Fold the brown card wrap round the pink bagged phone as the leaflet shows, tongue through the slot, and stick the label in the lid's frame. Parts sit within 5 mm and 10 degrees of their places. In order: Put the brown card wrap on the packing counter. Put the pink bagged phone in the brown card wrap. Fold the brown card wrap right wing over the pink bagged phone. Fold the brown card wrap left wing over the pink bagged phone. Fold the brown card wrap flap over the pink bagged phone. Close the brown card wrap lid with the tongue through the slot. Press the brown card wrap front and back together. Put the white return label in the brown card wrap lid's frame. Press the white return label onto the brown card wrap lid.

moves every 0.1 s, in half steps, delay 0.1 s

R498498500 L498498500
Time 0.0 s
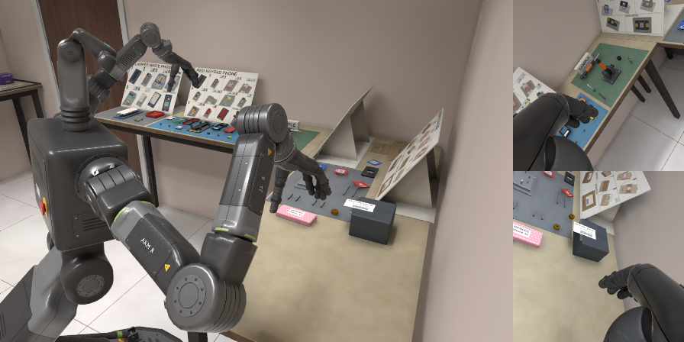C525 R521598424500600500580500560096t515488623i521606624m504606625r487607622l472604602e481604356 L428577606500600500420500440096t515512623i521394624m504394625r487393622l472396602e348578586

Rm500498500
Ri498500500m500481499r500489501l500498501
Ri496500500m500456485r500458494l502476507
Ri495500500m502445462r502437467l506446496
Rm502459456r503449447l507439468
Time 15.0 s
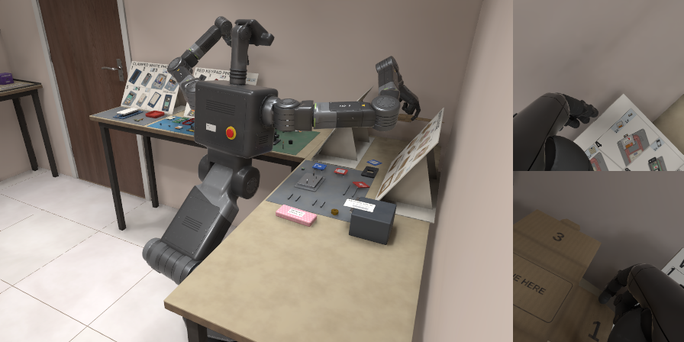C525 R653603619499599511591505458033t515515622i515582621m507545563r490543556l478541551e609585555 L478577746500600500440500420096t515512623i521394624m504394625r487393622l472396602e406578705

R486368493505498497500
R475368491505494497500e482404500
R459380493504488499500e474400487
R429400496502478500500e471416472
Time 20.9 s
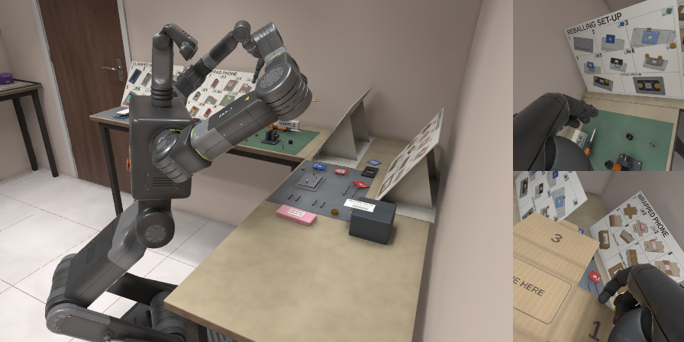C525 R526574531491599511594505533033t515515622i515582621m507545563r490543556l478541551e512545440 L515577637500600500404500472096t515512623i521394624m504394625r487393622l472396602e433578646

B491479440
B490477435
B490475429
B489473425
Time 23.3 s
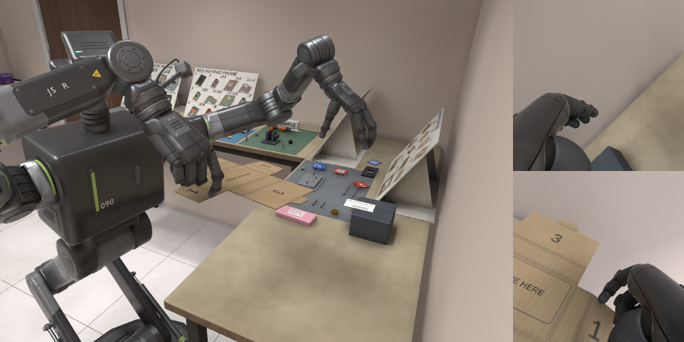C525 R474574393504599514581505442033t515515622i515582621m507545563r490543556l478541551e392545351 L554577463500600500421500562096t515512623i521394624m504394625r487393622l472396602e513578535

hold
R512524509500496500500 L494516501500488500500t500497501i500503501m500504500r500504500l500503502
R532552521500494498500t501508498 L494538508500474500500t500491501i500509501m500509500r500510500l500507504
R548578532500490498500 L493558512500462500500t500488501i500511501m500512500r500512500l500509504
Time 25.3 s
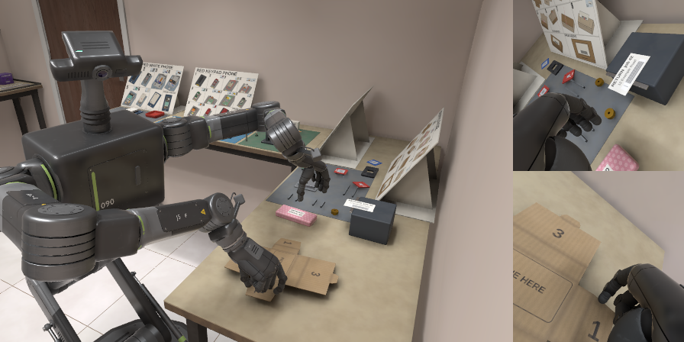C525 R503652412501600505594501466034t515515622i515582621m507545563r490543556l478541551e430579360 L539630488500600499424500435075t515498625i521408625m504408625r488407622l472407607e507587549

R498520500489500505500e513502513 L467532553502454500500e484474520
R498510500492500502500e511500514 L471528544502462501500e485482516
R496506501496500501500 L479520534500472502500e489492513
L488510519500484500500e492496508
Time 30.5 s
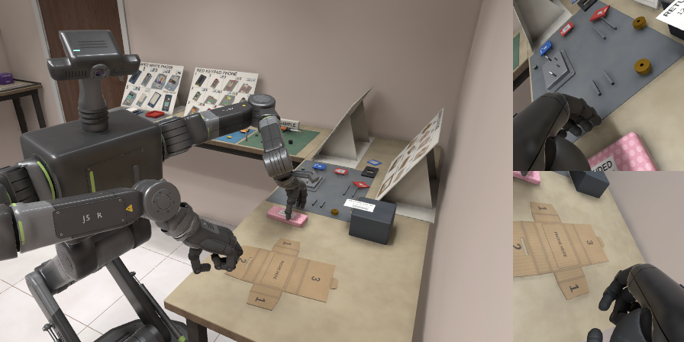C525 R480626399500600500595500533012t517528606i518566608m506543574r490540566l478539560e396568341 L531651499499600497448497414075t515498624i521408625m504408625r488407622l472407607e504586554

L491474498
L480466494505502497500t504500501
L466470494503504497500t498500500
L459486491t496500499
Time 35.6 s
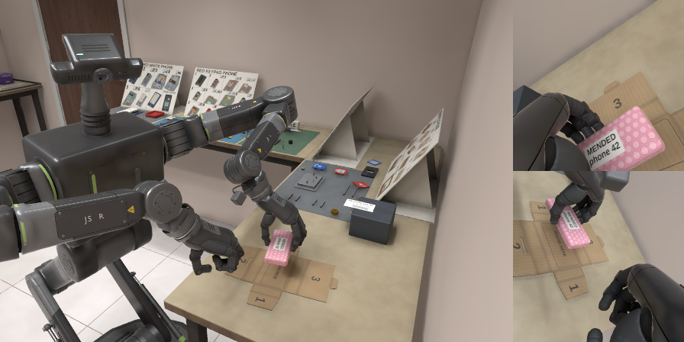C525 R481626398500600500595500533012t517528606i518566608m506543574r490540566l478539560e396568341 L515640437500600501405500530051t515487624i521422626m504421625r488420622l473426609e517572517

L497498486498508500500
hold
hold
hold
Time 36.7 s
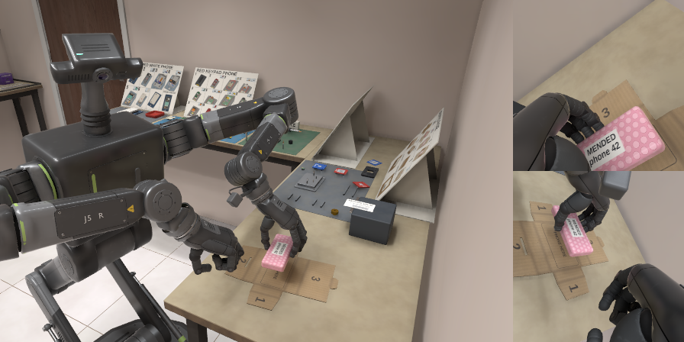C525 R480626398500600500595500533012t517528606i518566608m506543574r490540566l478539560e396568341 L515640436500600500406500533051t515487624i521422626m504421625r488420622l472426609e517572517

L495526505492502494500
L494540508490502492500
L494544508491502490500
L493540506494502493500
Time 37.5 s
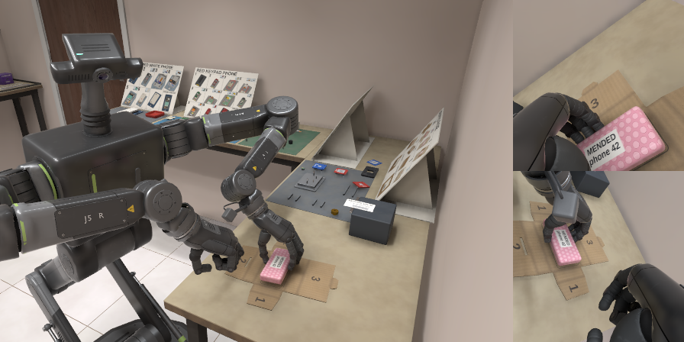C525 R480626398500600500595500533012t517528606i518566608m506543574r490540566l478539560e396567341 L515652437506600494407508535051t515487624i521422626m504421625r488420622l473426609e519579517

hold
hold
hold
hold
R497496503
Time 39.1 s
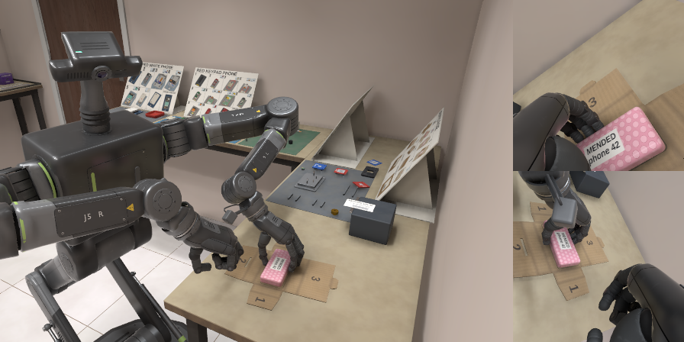C525 R480626399500600500595500533012t517528606i518566608m506543574r490540566l478539560e396567342 L515653437506600494407508535056t515489624i521419626m504418625r488418621l473424609e519580517

Lr500497500l501493500
Lm500498500
Ll500497500
L498494500l499497500
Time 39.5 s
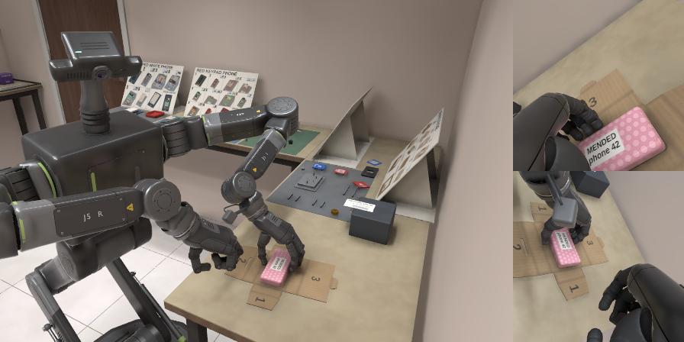C525 R480626399500600500595500533012t517528606i518566608m506543574r490540566l478539560e396567341 L515653437506600493407508535063t515492624i521415626m504415625r488414621l473416609e519580517

L498480500t500501500l499497500
L498462500t500499500
L498442500
L498438500t500498500
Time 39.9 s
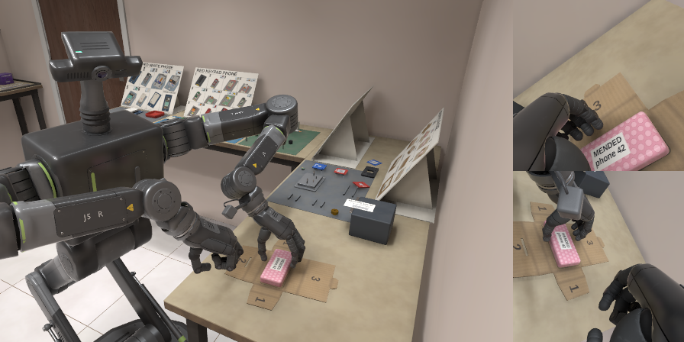C525 R480626399500600500595500533012t517528606i518566608m506543574r490540566l478539560e396567341 L515647437506600493407508535063t515493624i521415626m504415625r488414621l472413609e518577519

L498460500
hold
hold
hold
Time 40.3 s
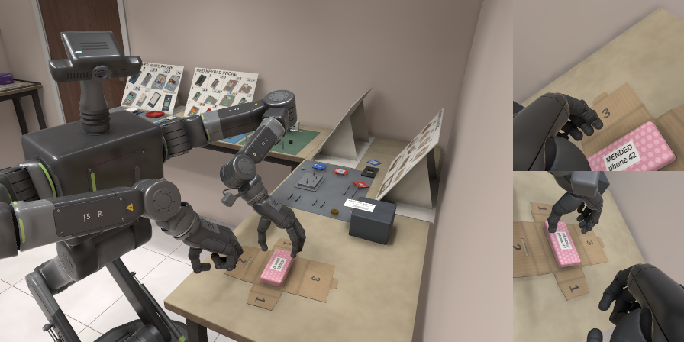C525 R480626399500600500595500533012t517528606i518566608m506543574r490540566l478539560e396567341 L515642437506600494407508535062t515492624i521415626m504415625r488414621l472413609e518575520

hold
hold
Lt500504501i499495501m500509498r500504500
Lt500511501i497488501m500526485r500519493l502514501
Lt500517500i495483499m501536467r501540473l505535491
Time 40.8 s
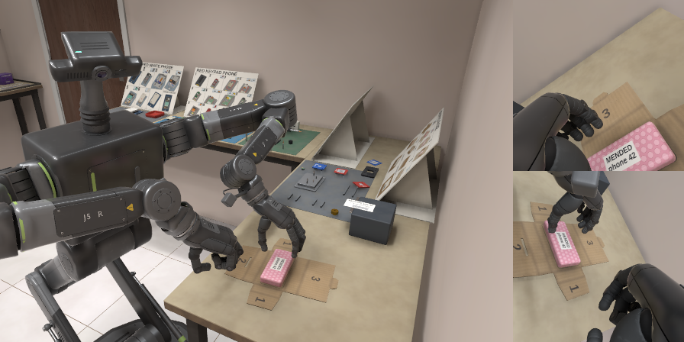C525 R480626399500600500595500533012t517528606i518566608m506543574r490540566l478539560e396567341 L515642437506600493407508535064t515496625i520409627m504427621r488421620l473416610e518575520

Lt500516498i495486497m502530456r502538455l506546468
Lm502515466r501523455l504532453
Lm501504483r500507475l501512464
Lm500501494r501501490l500500481
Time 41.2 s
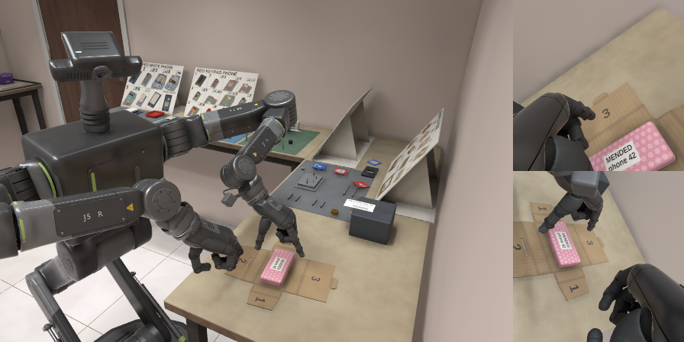C525 R480626399500600500595500533012t517528606i518566608m506543574r490540566l478539560e396567341 L515642437506600494407508535071t515512623i515395624m506456576r489460570l478462566e518575520

Lr501499497
R501504512500504500500 L509498496t500496501i500503501r501500497l501500497e500492498
R506518544501514498500 L538498485502500501500t500491501i500509501r500500498
R510534578501526498500 L568500476505502505500t500488501i500511501
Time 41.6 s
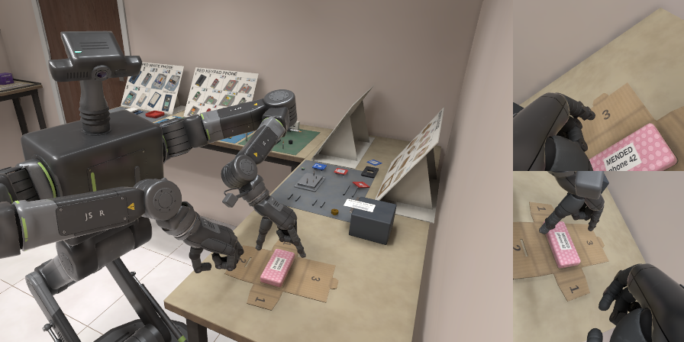C525 R481628402501600500596499529012t517528606i518566608m506543574r490540566l478539560e399567343 L518642436506600494407508535065t515508624i515399625m506457574r490460566l479461560e517574520

R514546604499536496500 L591506468506504509500t500488500i500513497
R517552617499540496500 L603514466506504509500t500489495i500513490e504506481
R518554623501542494500 L604526463506504507500t500489488i501514483e506506466
R516554622501544494500 L595534466505504505500t501489483i501511486
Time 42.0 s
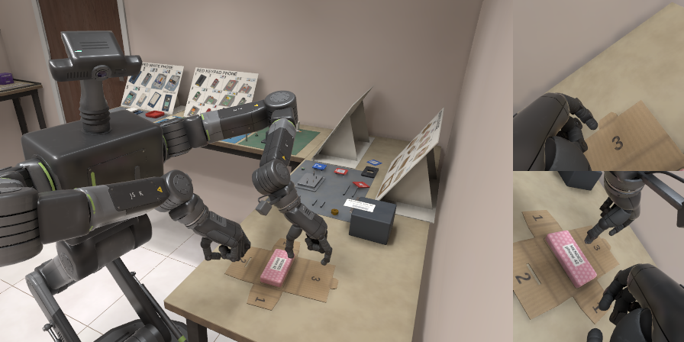C525 R484638424503600500600497503012t517528606i518566608m506543574r490540566l478539560e422568356 L537645429499600499407500538039t515492620i515419615m506457574r490460566l479461560e518575516

R516554620501544494500 L576532472503502505500t501491487i501510493
R514550614501540494500e604580613 L551522480503502503500t501489493i501510498
R512540594501532496500e575602593 L524510490t501489498i501505500
R505528567499522496500e546592567 Lt501490499i501505500
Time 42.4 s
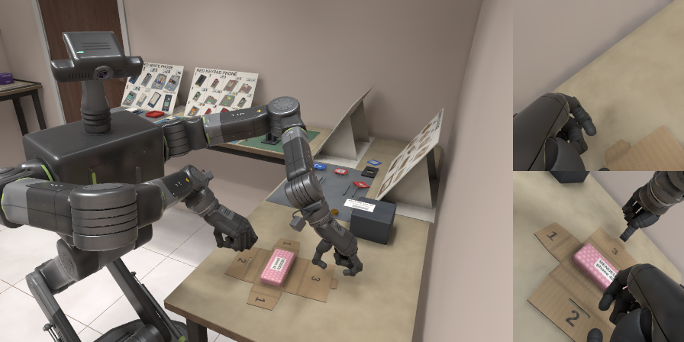C525 R488649447506600499597494476012t517528606i518566608m506543574r490540566l478539560e443583378 L549651425496600502408496539020t517478607i517430608m506457574r490460566l479461560e520578510

R501512531500512498500e521548536 Lt500499499i501504499m500500499l500500499
Lt500506500i500501500m501500500l500499500
Lt500501500i500502500
Lt501497500
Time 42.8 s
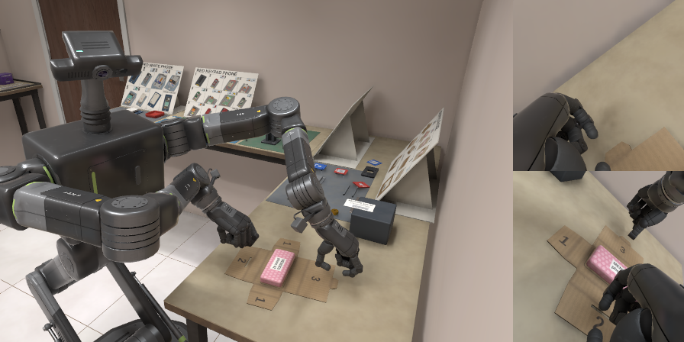C525 R488650451506600498595493471012t517528606i518566608m506543574r490540566l478539560e445589382 L549651425497600501408496539019t517478607i517433608m507457574r490460566l479461560e520578510

R498498500
Lt500497499i500502499m499500500
R500504498 L496502499t500499500i499500500
R505520495e499534494 L496514499t500498499i501503499
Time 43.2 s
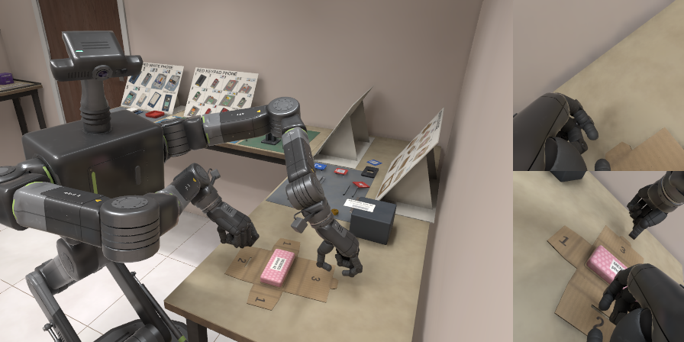C525 R488651451506600498596493471012t517528606i518566608m506543574r490540566l478539560e445589382 L549651425497600501408497539013t517473606i517435607m506457574r490460566l479460560e520578510

R508532492500500498500e496558493 L493526497500498500500t500492498i501508497m500500497r500500497l500500498
R504536493e494566493 L496532499t500499500i500499500m500499500r500500501l500501500
R499530496e493558497 L498528499t500501501m500500501r500500501
R496522499e494546499 L498522500
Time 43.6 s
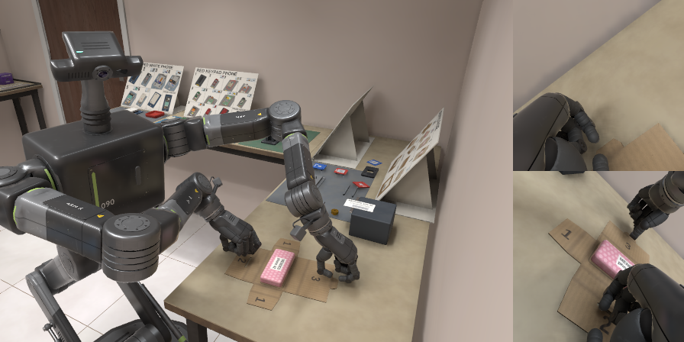C525 R490658449507600498595493471012t517528606i518566608m506543574r490540566l478539560e444601381 L549657425497600501408496538010t517470606i518436607m506456574r490460566l478461559e520581508

R496514501e494536501 L496514501
R498510500e496528501 L496508501
Re496524501 L496506501
L498506500
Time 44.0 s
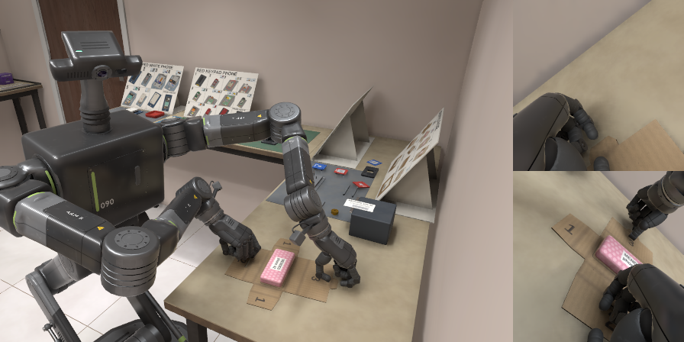C525 R490659450507600498595492471011t517528606i518566607m506543574r490540566l478539560e443606381 L549659425497600501408497538011t517471606i518434607m506457574r490460566l478461560e520582508

Lt500501501
Ri500500501
hold
Rt501500502 Li499500501
R498506500501500504500 L493504504t500501502
R498504500502500508500i499499502e496516501 L489500505
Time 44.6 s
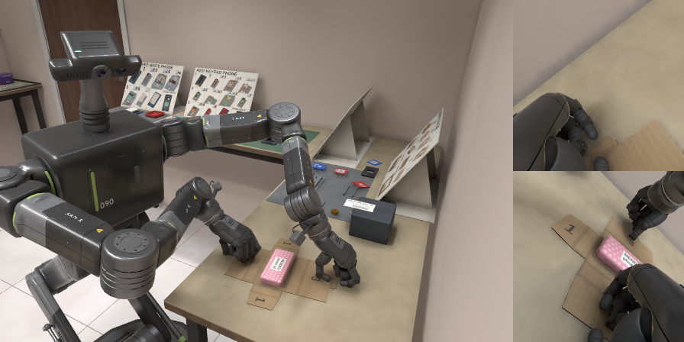C525 R490659450507600498595493471011t517528606i518566607m506543574r490540566l478539560e443607381 L549659425497600501408497538011t517471606i517434607m506457574r490460566l478461560e520582508

Re496518501 L485500506i500500501
Rt501500501 L485500506
Ri499501502 L487500505t501503502
L489500505t501503501
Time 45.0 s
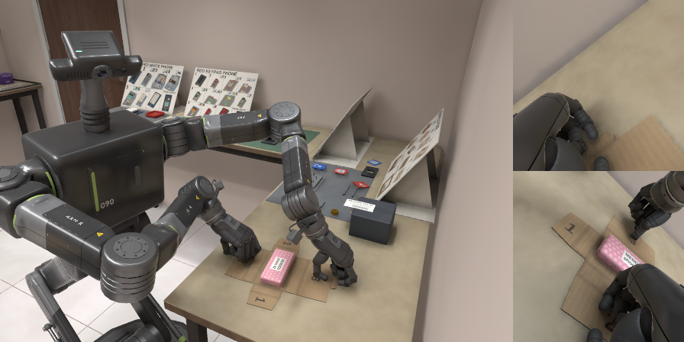C525 R490659450504600499596496471011t517528607i518565607m506543574r490540566l478539560e443609381 L547659426497600501408497538012t517471607i517433608m506457574r490460566l478461560e520581509

L489500505500500498500i500502500
L491498504499500496500
Rt501500500i499502502 L491498504498500492500i500504499
L491496504496500491500t499499499i500505498
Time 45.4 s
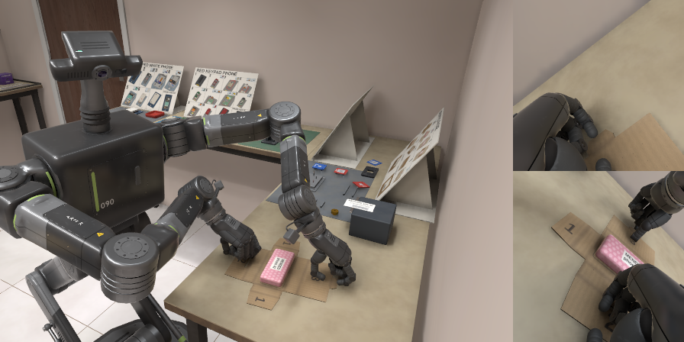C525 R490659450504600499596496471011t517528607i518564607m506543574r490540566l478539560e443609381 L546658426500600500408500538015t518474607i517431610m506457574r490460566l478461560e520582510

Ri499503502 L490496502495500487500i500506498
L488496503494500483500t500498499i501505497
L486496503494500481500t500496498i501507496m500500498r500500498l501499498
Rt501500500i499504503 L485496506492500483500t501493498i502511495m500500497r500500497l501500497
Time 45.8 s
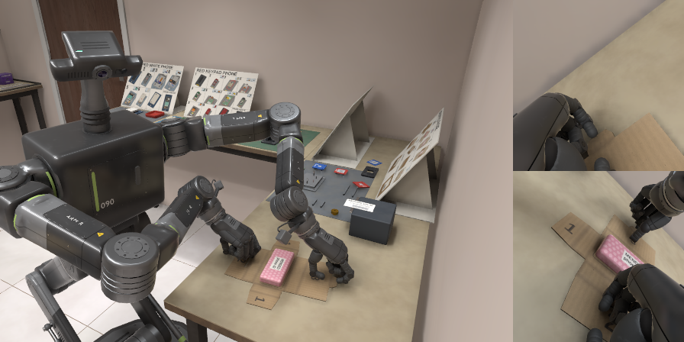C525 R490659450504600499596496471011t517528607i518565607m506543574r490540566l478539560e443609381 L546658426511599496408512538013t517471606i517430609m506457574r490460566l479461559e520583512

L483496506493502487500t501490496i503515493m500500497r500500497l501500497
L481498505496502491500t501490496i503516492m500500497r500500497l501500497
L479504505500500498500t500495498i502513494m500500497r500500497
Rt501500499i499505503 L481506505502500501500t499509504i499495504m500500503r500500502l500500502e500496500
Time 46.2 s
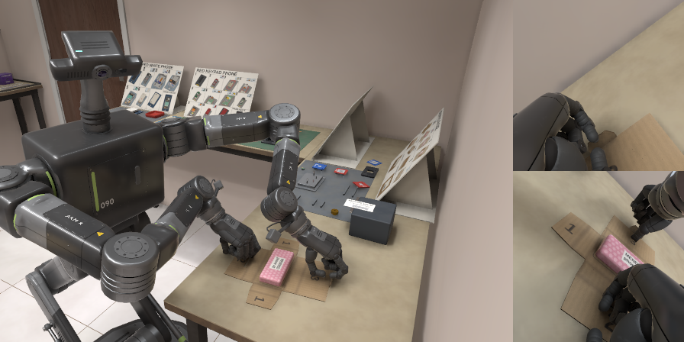C525 R490659450505600499596495471011t518528607i518565607m506543574r490540566l478539560e443609381 L543657427517598492409519538000t518461602i519444602m506457570r490460562l479461556e520584513

Rt500500499 L488500503504500507500i498490505m500500502r500499504l500500502e500490498
L488500503505500513500m500500502e499490496
L490502502508500519500m500500502r500500502l500500502
R498504499i498506503 L492500502509500521500
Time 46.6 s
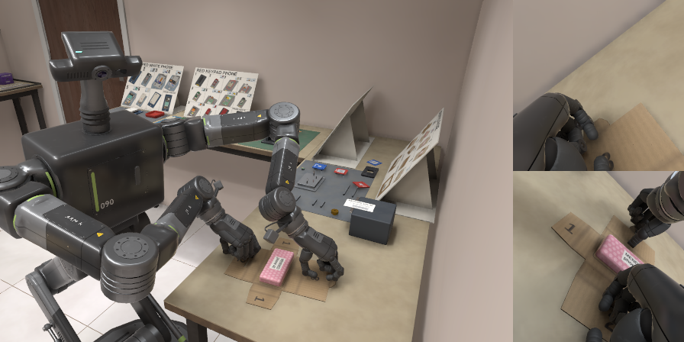C525 R490659450505600499596495471011t518528606i518565607m506543574r490540566l478539560e443609381 L541658428509599496408510538011t517471606i517434607m506457572r490460566l479461558e520582513

Rt499500500 L494500501506500515500t500501500
Lm500499501
L504490499
Ri498506504 L510480500
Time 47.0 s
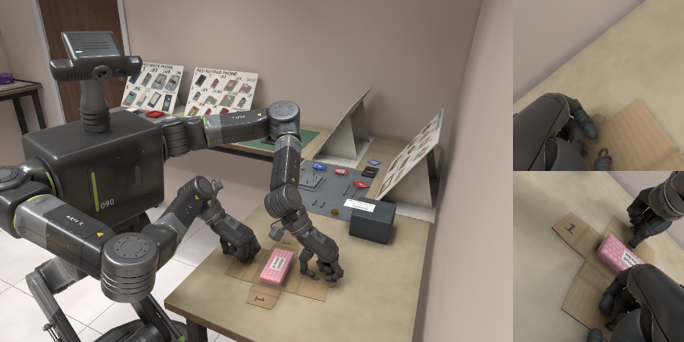C525 R490659450505600499596495471011t517528606i518565607m506543574r490540566l478539560e443609381 L540658428502600498408503539012t517472606i517434607m506457574r490460566l479461559e520582513

L519472504500500502500
L525472509503500505500
Ri498507504 L530486516504500507500
L536502520504500507500
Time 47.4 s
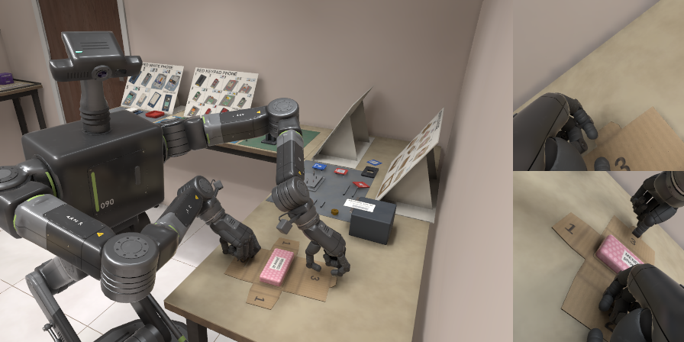C525 R490659450505600499596495471011t517528606i517565607m506543574r490540566l478539560e443609381 L545654430499600500408499539012t517472606i517434607m506456574r490460566l479461559e519580515

L524508517503500505500e498498511
L510502508
hold
L498498499
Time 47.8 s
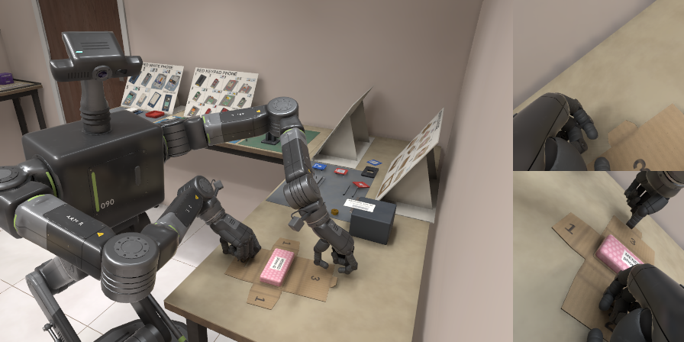C525 R490659450505600499596495471012t517528606i517566608m506543574r490540566l478539560e443609381 L548655432497600501408497539012t517472606i517434607m506456574r490460566l479461559e519579516

hold
hold
L500502484
L503506469
L500512465
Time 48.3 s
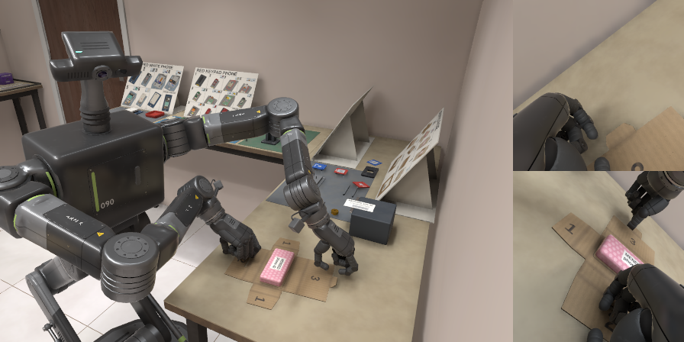C525 R490659450505600499596495471012t517528606i517566608m506543574r490540566l478539560e443609381 L549656429497600501408496539012t517472606i517434607m506456574r490460566l479461559e520580513

L494516473
L492516485
L495510495
L494504501
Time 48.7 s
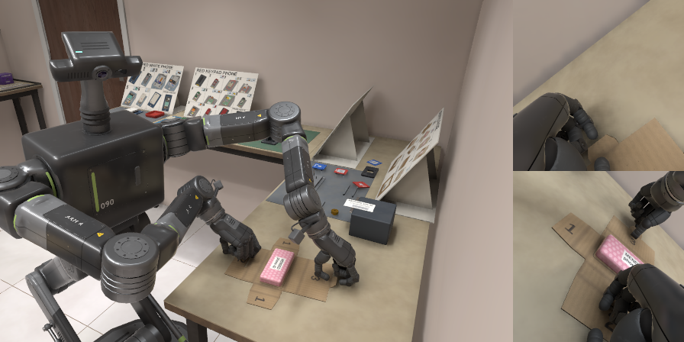C525 R490659450505600499596495471012t517528606i517566608m506543574r490540566l478539560e443609381 L548659425497600501408497539012t517472606i517434607m506456574r490460566l479461559e520582509

L492500502
L490500502
L488500503
L489500505i500501501
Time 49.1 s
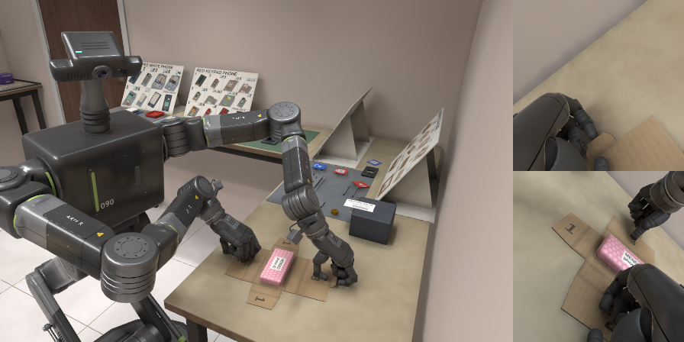C525 R490659450505600499596495471012t517528606i517566608m506543574r490540566l478539560e443609381 L547659426497600501408497539011t517471606i517433607m506456574r490460566l479461559e520582509

Ri498505503 L491500504t500501501
L492498502500500498500
L494496501499500494500t500501501
L494494501496500493500
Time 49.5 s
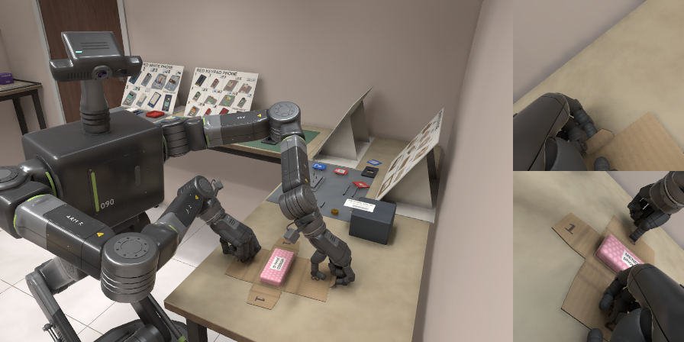C525 R490659450505600499596495471012t517528606i517566608m506543574r490540566l478539560e443609381 L546659426498600500408498538012t517472607i517433608m506456574r490460566l479461559e520582510

L494494501495500489500i500502499
L492494502494500485500
L490494502494500481500e499500506
L490494502492500481500t500500499
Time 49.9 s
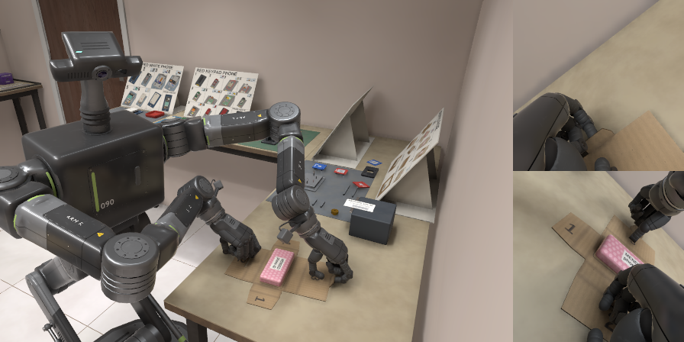C525 R490659450505600499596495471012t517528606i517566608m506543574r490540566l478539560e443609381 L545658427508600497408509538012t517472607i517434608m506456574r490460566l479461559e520582512

Ri499505504 L488494503492500483500
L486498503495500489500
L486498503496500493500
L486498503
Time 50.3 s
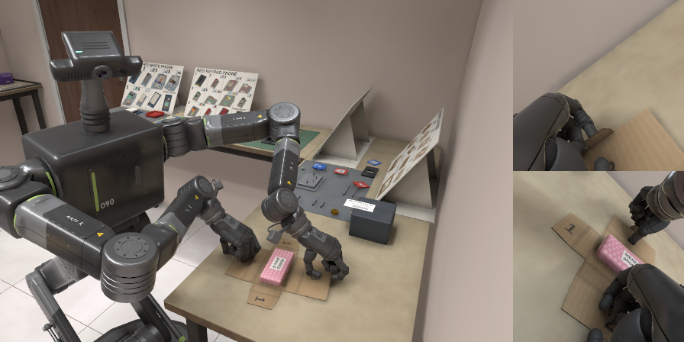C525 R490659450505600499596495471012t517528606i517566608m506543574r490540566l478539560e443609381 L544657427517598493409518538012t517472606i517434608m506456574r490460566l479461559e520583513

L486500503500500502500
L486500503506500509500
L486502503508500515500i501504498
L488502503508500519500
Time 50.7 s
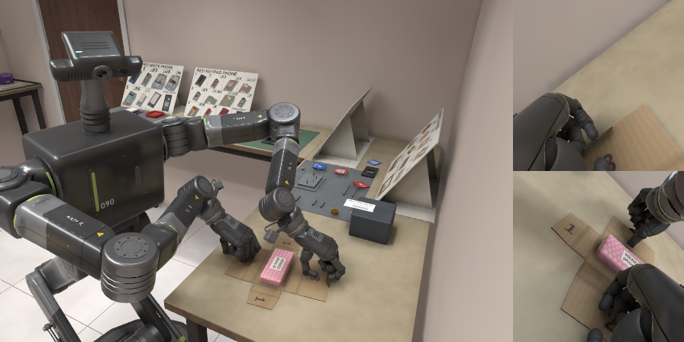C525 R490659450505600499596495471012t517528606i518566608m506543574r490540566l478539560e443609381 L541658428512599495408513538013t517472606i517433608m506456574r490460566l479461559e520583513

Ri498505503 L490502502506502519500
L496500499505502513500
L500496500
L506488499
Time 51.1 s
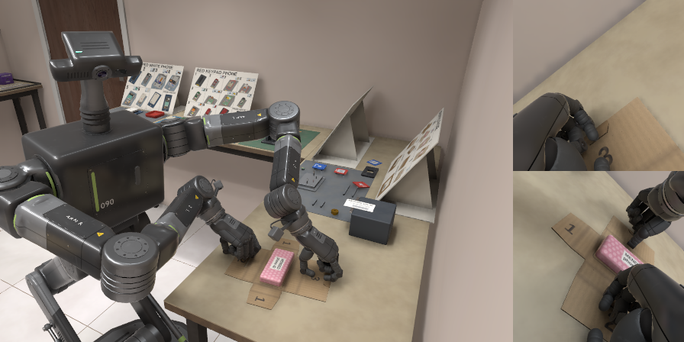C525 R490659450505600499596495471012t517528606i517566608m506543574r490540566l478539560e443609381 L540658428502600499408503539011t517472606i518436606m506456574r490460566l479461559e520582513

L511478502i499499501e497482505
L520472506500500502500e496482509
L527476510503500505500
L533490517504498507500i500499500
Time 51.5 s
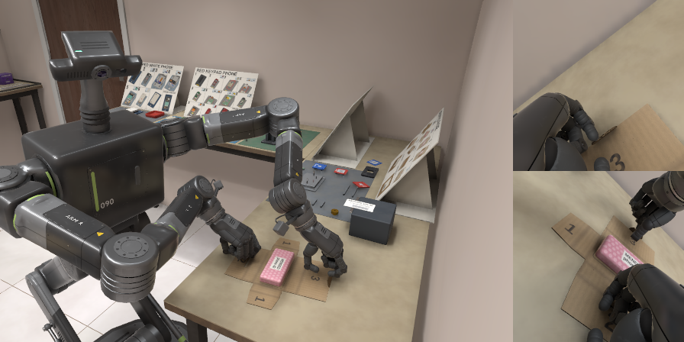C525 R490659450505600499596495471012t517528606i517566608m506543574r490540566l478539560e443609381 L544654430501600499408501539011t517472606i518436607m506456574r490460566l479461559e519579514

Ri498505503 L533502519504500507500
L522506513501500506500i500499500
hold
L498498500
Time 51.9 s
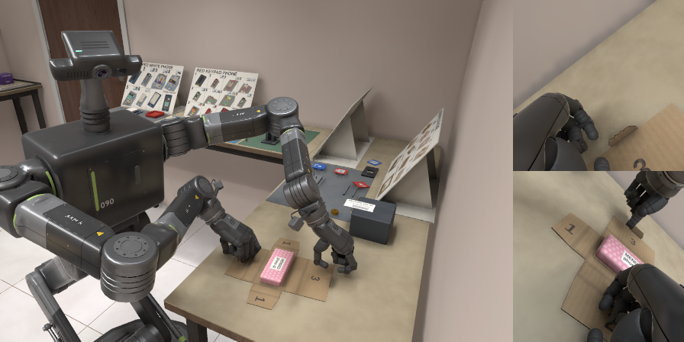C525 R490659450505600499596495471012t517528606i517566608m506543574r490540566l478539560e443609381 L548655432496600501408496539012t517472606i518435607m506456574r490460566l479461559e519580516

hold
hold
R498504499496500493500e499518502 L501510504
R498502500494500485500e495530505 L500520508
R496502501 L496522509
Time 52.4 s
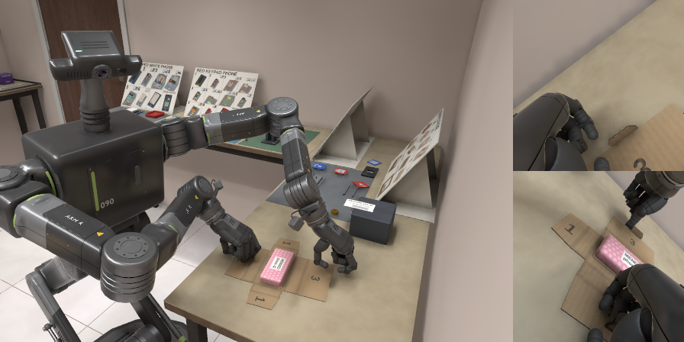C525 R490659450508600498595491471012t517528606i517566608m506543574r490540566l478539560e442612381 L549656433497600501408497539012t517472606i518434607m506456574r490460566l479461559e519581517

Re503496503 L489512507
R500502498i499503501 L485506506
R501502498 L484502504
R503502497i499502501 L486500503t500500501
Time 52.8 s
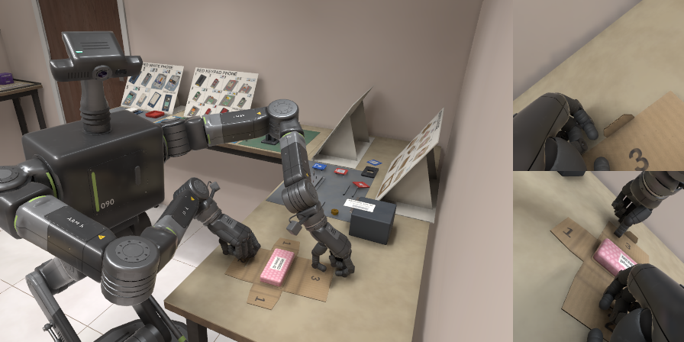C525 R490659450512599497595488471013t517528606i517568609m506543574r490540566l478539560e442611381 L547659434497600500408497539012t517472606i518434607m506456574r490460566l479461559e519582518

R503502497501500504500 L488498503
R503496497i499501500 L492490502i500500501
R501488498501500506500t500501501i499500500 L494482501e498488500
R501480498 L494474501
